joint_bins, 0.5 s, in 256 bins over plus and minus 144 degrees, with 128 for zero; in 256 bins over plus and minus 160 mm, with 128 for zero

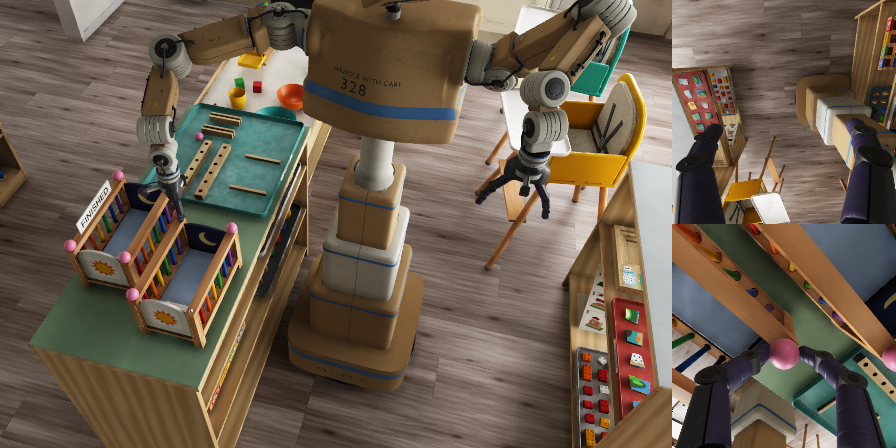R joints 73 63 -100 80 -64 -4 -116, 349 -496 193, 0 -1 -100, -73 -68 0, 25, tips 0 -21 145, 0 21 146. L joints -18 146 15 120 -48 37 -118, 324 373 484, 0 0 -100, 0 -100 0, 126, tips 0 75 146, 0 -74 147. Torso joints 726. Base. Camera 1294 194 1439, -63 -15 -76, -27 96 4

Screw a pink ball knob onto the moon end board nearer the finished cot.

128 128 128 127 129 128 128 22 128 117 133 128 145 135 128 128 128 128 128 128 128 255 128 128 128 128 128 128 128 128 128 128
